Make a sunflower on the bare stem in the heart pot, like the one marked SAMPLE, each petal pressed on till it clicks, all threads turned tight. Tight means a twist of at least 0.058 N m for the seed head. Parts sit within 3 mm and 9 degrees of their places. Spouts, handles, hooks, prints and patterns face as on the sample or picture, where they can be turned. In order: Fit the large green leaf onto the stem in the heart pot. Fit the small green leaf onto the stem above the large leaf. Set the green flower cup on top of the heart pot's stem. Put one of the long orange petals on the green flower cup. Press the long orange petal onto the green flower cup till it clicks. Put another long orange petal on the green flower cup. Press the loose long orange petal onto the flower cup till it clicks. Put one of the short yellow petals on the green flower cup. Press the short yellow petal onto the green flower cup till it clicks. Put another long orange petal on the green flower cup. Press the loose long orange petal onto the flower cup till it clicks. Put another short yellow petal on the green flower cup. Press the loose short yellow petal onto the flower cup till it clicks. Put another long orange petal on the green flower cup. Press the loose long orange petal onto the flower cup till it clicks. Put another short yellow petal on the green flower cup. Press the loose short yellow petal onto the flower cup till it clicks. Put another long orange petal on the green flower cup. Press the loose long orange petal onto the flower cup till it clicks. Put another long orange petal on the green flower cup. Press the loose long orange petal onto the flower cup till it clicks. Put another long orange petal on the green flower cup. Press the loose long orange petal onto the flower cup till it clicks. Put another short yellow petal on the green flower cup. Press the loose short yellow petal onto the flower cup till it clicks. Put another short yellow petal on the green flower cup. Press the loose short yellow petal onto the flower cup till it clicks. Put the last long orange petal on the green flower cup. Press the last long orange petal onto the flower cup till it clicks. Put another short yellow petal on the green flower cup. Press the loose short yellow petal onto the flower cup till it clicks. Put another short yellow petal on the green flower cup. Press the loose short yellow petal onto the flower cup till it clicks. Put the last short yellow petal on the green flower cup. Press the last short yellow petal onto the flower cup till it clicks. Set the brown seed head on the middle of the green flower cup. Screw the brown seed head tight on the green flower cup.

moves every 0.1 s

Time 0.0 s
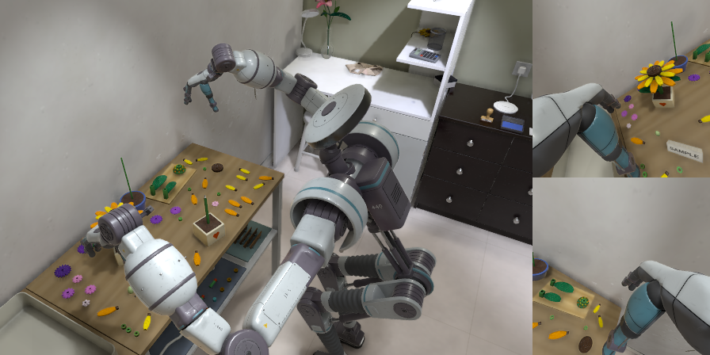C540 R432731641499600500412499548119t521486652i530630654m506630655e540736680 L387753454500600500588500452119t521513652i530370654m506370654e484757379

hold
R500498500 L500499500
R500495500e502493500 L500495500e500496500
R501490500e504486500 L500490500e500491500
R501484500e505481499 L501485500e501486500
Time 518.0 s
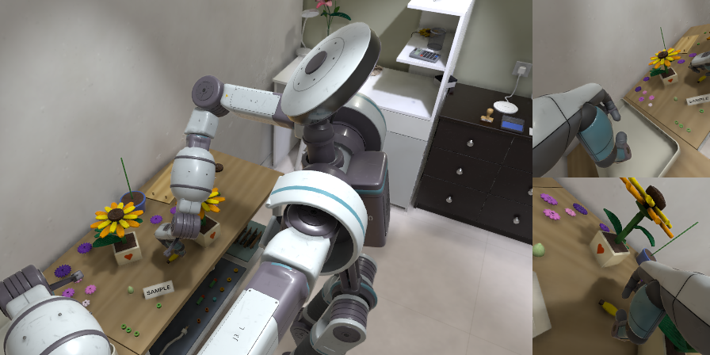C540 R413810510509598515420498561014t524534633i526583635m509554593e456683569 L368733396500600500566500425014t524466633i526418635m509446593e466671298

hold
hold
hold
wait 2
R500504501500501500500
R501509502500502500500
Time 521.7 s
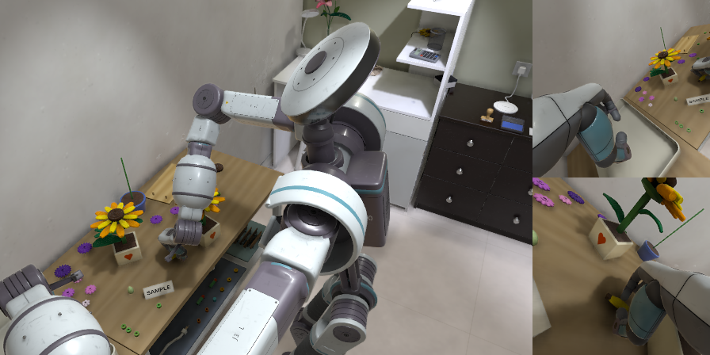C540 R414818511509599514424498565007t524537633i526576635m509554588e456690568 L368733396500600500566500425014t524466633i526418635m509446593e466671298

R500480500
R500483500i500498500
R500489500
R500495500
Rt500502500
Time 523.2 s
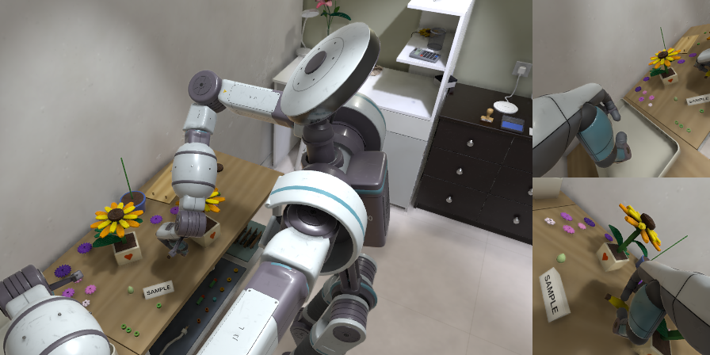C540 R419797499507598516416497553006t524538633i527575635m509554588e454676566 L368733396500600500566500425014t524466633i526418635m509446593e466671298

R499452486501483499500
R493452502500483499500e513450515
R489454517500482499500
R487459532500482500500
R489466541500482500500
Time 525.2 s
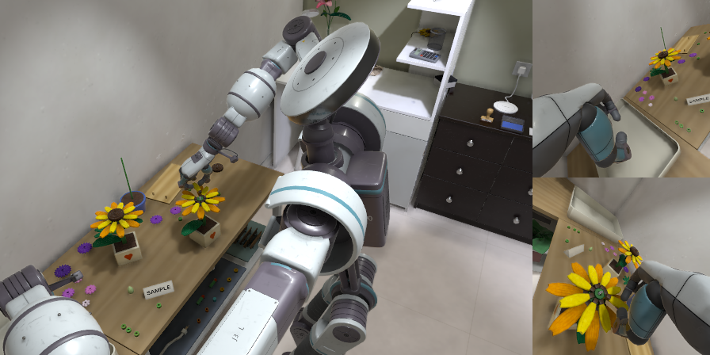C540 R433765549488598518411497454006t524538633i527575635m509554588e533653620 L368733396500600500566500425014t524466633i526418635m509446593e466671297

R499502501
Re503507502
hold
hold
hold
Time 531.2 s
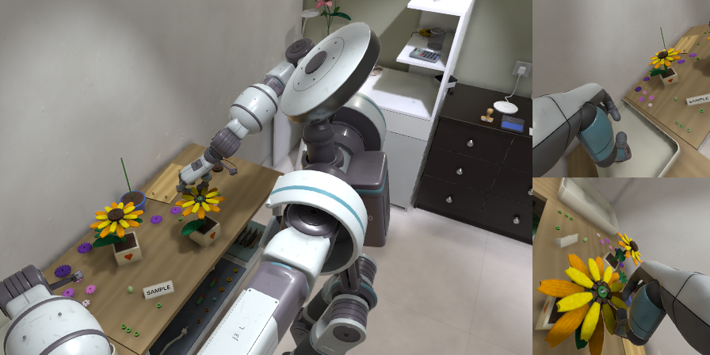C540 R431770549483594528409496459008t524537633i527576635m509554588e536673622 L368733396500600500566500425014t524466633i526418635m509446593e466671298

Rt500495500i499505500
Rt500497500i499505500m500500502
hold
Rm500500502
R500498500
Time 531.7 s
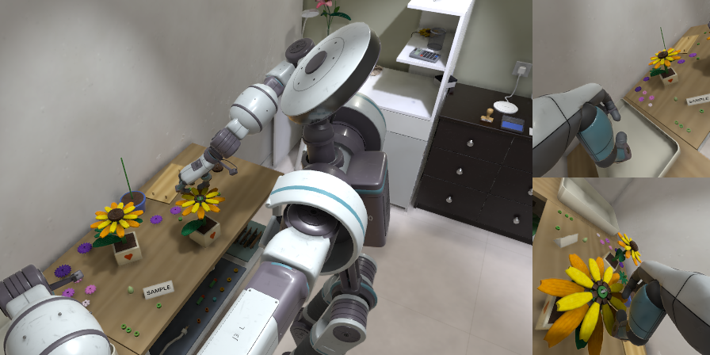C540 R431770549483595528409496460014t524534633i526582635m509554590e536673622 L368733396500600500566500425014t524466633i526418635m509446593e466671298

R500493500
R503489499499499498500m500500501
R507488498496498494500m500500502
R510491496493496490500
R513496495491495487500t500501500m500500502
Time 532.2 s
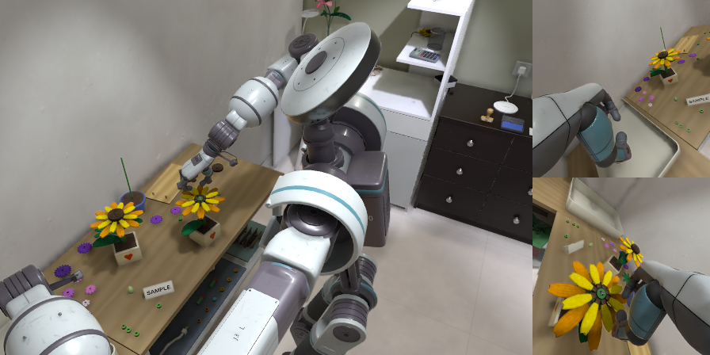C540 R435766548491597521410502456014t524534633i526582635m509554592e538669623 L368733396500600500566500425014t524466633i526418635m509446593e466671298

R515500494490494486500
R515501494489494485500
R512502495491495488500
R507505497494497492500
R503509498497499496500
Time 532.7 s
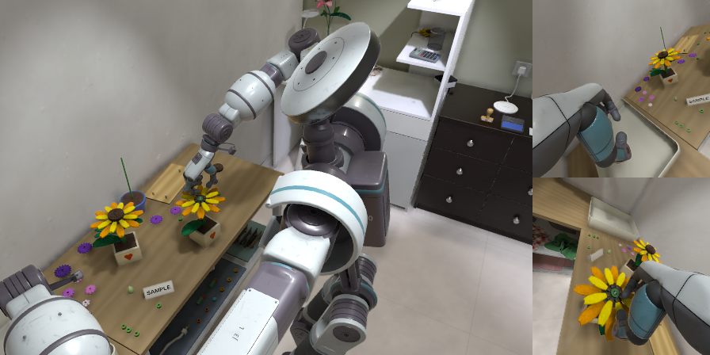C540 R441767545509599507416511448013t524534633i526582635m509554593e538664622 L368733396500600500566500425014t524466633i526418635m509446593e466671298

R500510499499500498500
R499510499
R499509499i500501500
R501509500
Ri499503502
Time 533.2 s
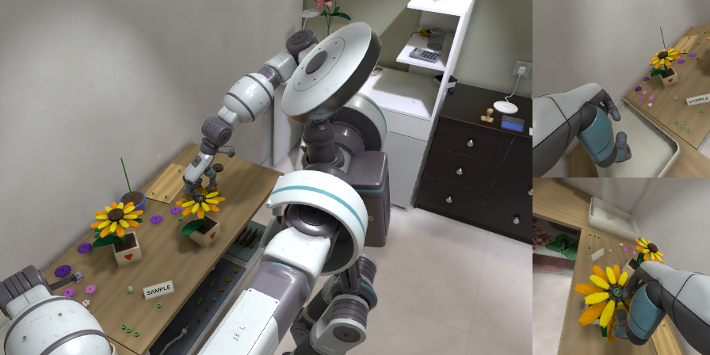C540 R441770544509599506416511448011t524535633i526579632m509554593e536665622 L368733396500600500566500425014t524466633i526418635m509446593e466671298

Ri499505504
hold
Ri498506505
Ri498507505
R501504501
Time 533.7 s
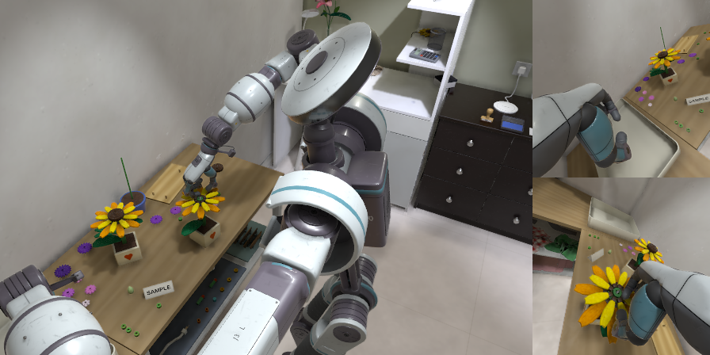C540 R441770544509599505415510448012t524535633i526580633m509554593e537665622 L368733396500600500566500425014t524466633i526418635m509446593e466671298

R501500501i498508506
R501493500
R500483500
R499478500i499503501e504489500
R500481500i501497497e504489500
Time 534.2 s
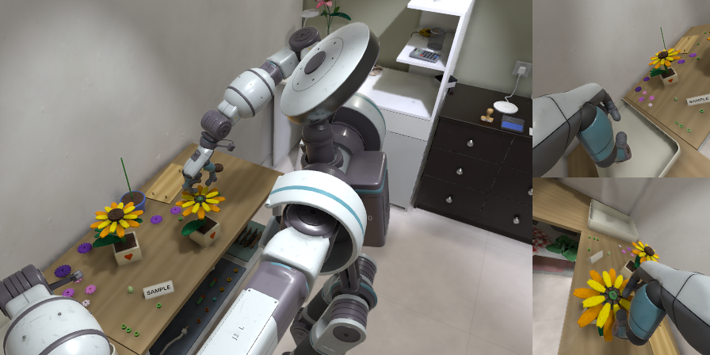C540 R441763544510599506416512448016t524534633i525587639m509554593e539663622 L368733396500600500566500425014t524466633i526418635m509446593e466672297

R501490500i501495497
R500496500i501496497
hold
hold
hold
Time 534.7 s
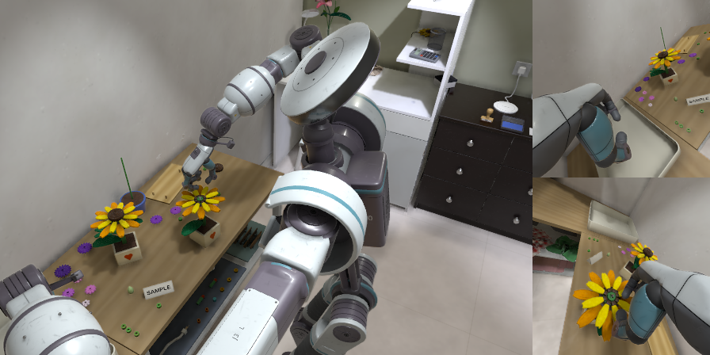C540 R441761544510599506416512448013t524534633i526582635m509554593e539661622 L368733396500600500566500425014t524466633i526418635m509446593e466672298

hold
hold
Rt501496505i500505507m500500505
Rt500484515i500520517m499502524
Rt501471520i503536519m498528550
Rt499463514i507535511m500567554
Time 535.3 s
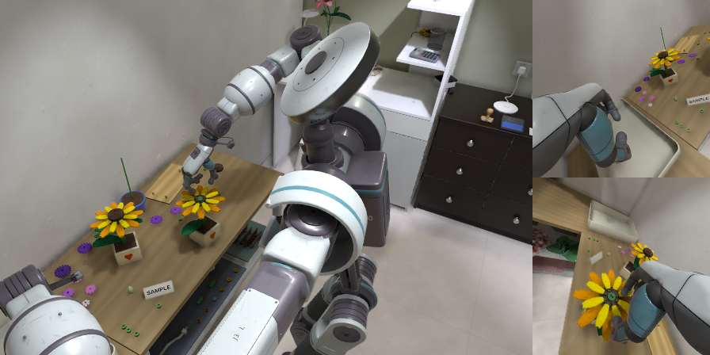C540 R441761544510599506416512448041t525519648i526604653m507557620e539661622 L368733396500600500566500425014t524466633i526418635m509446593e466672298

Rt498468504i507525501m501564535
Rt497481498i505511498m502546511
Rt498491498m501521500
hold
hold
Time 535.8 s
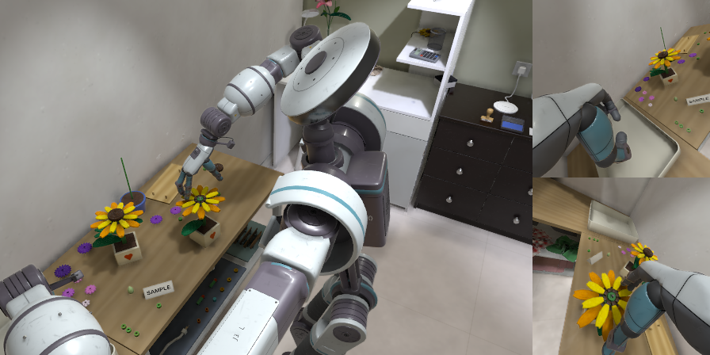C540 R441761544510599506416512448119t522486652i533629654m508629655e539661622 L368733396500600500566500425014t524466633i526418635m509446593e466672298

R500495501500501500500t500503501i501498500m501499499
R500489503500503500500t500507502i501495501m501494500
R500482510499507500500t500510501i500492500m500491500
R500480519499510501500t500511500i500491500m500490500
R500487534500512501500t500510500i500490500m500489500
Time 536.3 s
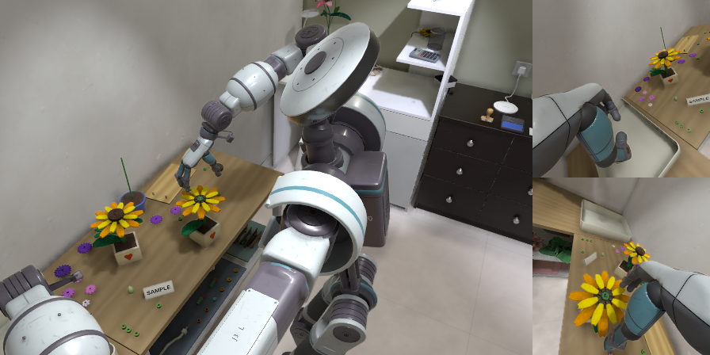C540 R441754548510599505411511455103t522497654i534620655m509621654e545661623 L368733396500600500566500425014t524466633i526418635m509446593e466672298

R500498546500515501500t500510500i500490500m500489500
R500510554499517501500t500506500i500489500m500489500
R499517556500517502500t500505500i500495500m500495500
R499522554500517502500t500504500i500496500m500496500
R499524552501517502500t500503500
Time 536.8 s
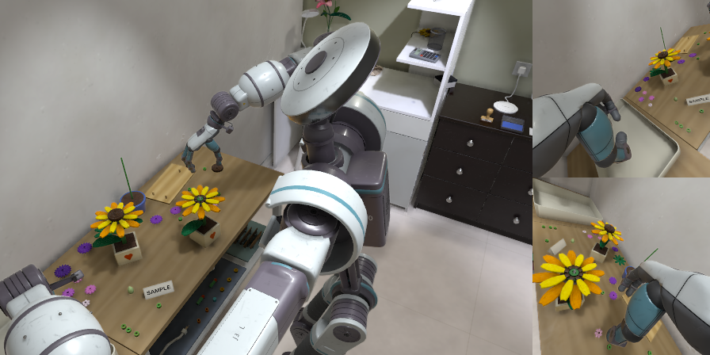C540 R441759575509600500402508483080t522507653i534608655m509608654e562668624 L368733396500600500566500425014t524466633i526418635m509446593e466672298

R500527552501517502500t500513500i500493500m500493499
R500528551501518502500t500501500i500499500m500499500
R500530551501518502500
R499531550501517502500
R499533549501517502500t500498500
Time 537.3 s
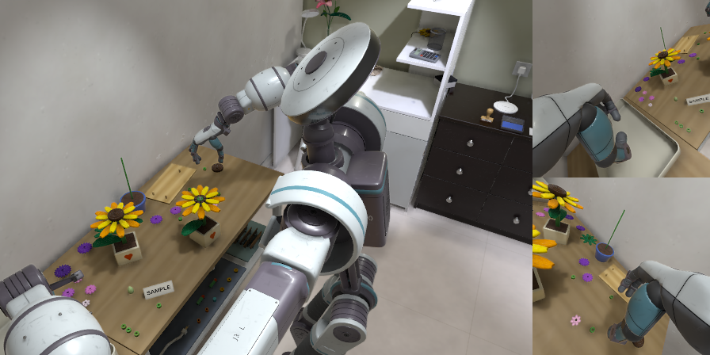C540 R441774602506600498401506515075t522510653i534605655m509606654e567673623 L368733396500600500566500425014t524466633i526418635m509446593e466672298

R499533548501517502500e492503501
R499534548502518502500
R499534547502518502500
R499534545502517502500
R499535544502516502500
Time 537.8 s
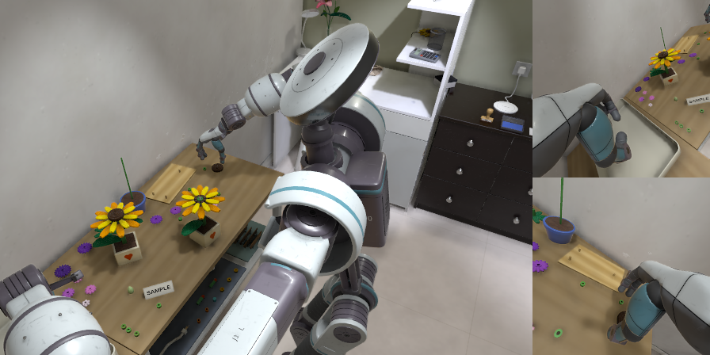C540 R440792628502600498411503546076t522510653i534606655m509606654e561676624 L368733396500600500566500425014t524466633i526418635m509446593e466672297

R499532537502515502500
R499528528502512501500e487516499
R499520518502508501500
R500514509501505501500
R499506503
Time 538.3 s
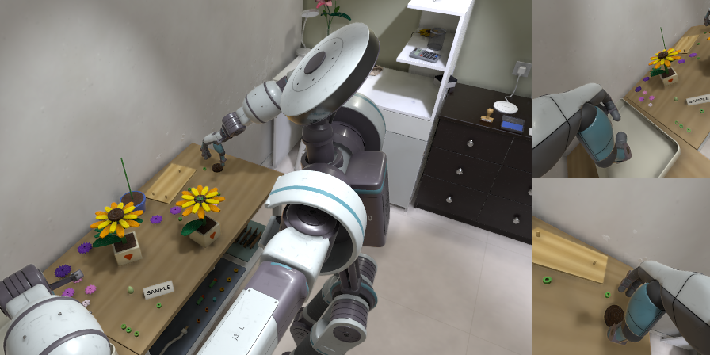C540 R440804642500600499422501562076t522510653i534606655m509606654e555682624 L368733396500600500566500425014t524466633i526418635m509446593e466672298

R499502500
hold
hold
hold
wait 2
R501505501
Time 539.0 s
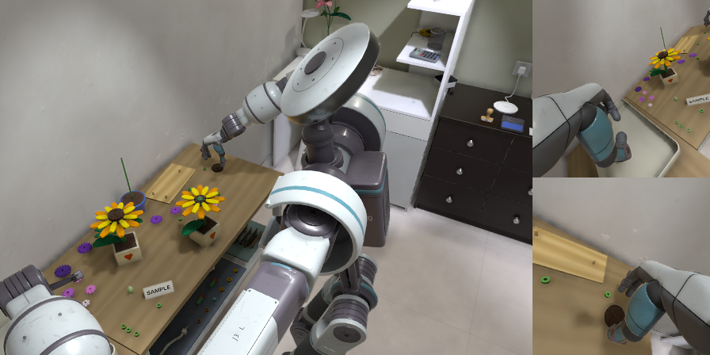C540 R440805642500600500422500562076t522510653i534606655m509606654e554682624 L368733396500600500566500425014t524466633i526418635m509446593e466672298

R502510502
R503515504
R503518504
R502518503
R501515502
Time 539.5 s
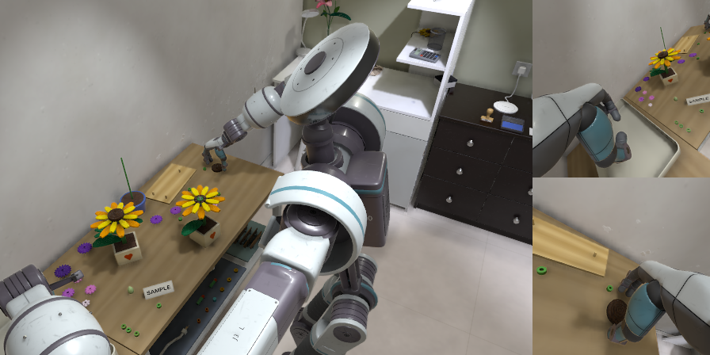C540 R441813643500600500422500562076t522510653i534606655m509606654e551686623 L368733396500600500566500425014t524466633i526418635m509446593e466672298

R501511500
R500509499
R500506500
hold
hold
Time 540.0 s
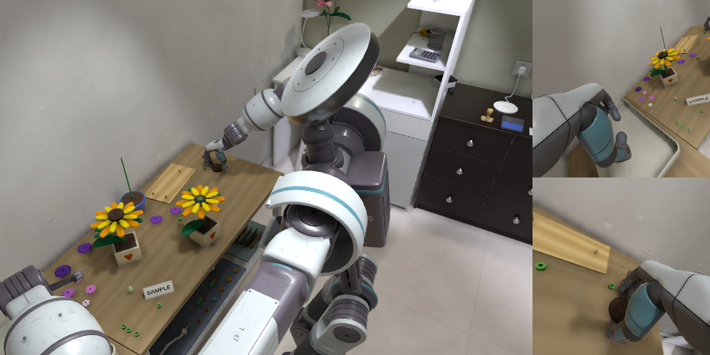C540 R441816643499600500422499562075t522510653i534606655m509605654e550687623 L368733396500600500566500425014t524466633i526418635m509446593e466672298

Ri500501500m500502501
Rt500501500i500498500m500499501
R500501500t500504500i500495500m500495501
Rm500495500
Rt500504500i500495500m500495500
Rt500504500i500495500m500495500
Ri500495500m500495500
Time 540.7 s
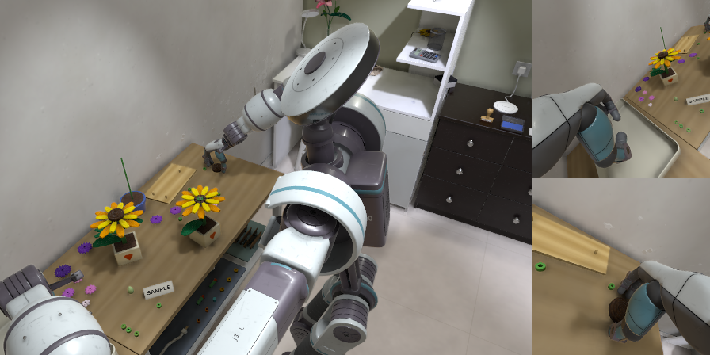C540 R441816643499600500422500562066t522514653i534599655m509601654e550687623 L368733396500600500566500425014t524466633i526418635m509446593e466672298

R501501500t500504500i500495500m500495500
Rt500504500i500495500m500495500
Rt500504500i500495500m500495500
Rt499504500i500495500m500495500
Rt499504500i500495500m500495500
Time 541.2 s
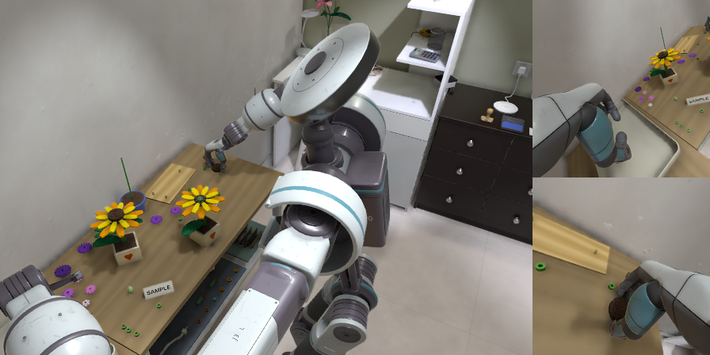C540 R441816643499600500422500562053t522519654i534593655m509593654e550687623 L368733396500600500566500425014t524466633i526418635m509446593e466672298

Rt500505500i500495500m500495500
Rt500500499i500495500m501500500
Ri500498500m500501500
Rt500505499m500498499
R501498499t500507499
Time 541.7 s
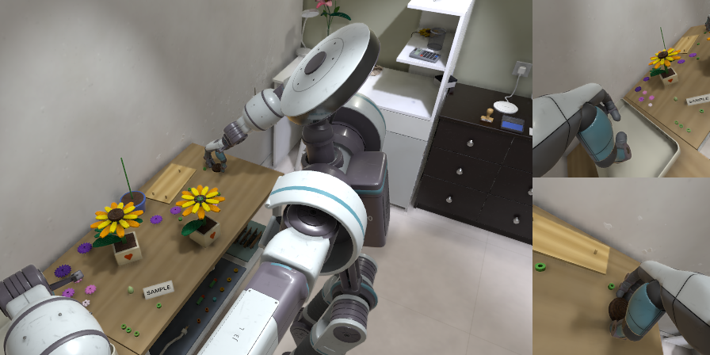C540 R441816644499600500422500562051t521519653i534589655m509592654e550687623 L368733396500600500566500425014t524466633i526418635m509446593e466672298

R501495499t500507500i500498499
R500491500m500497500
R499489500
R500485500i499497500
R501481500m500497499
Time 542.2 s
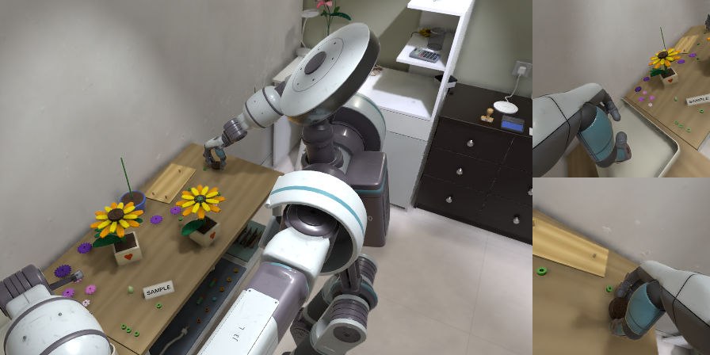C540 R441811643500600500422500562048t521521653i534589654m509591655e553685623 L368733396500600500566500425014t524466633i526418635m509446593e466672297

R500482501e506490501
R500488500
R500494500
hold
hold
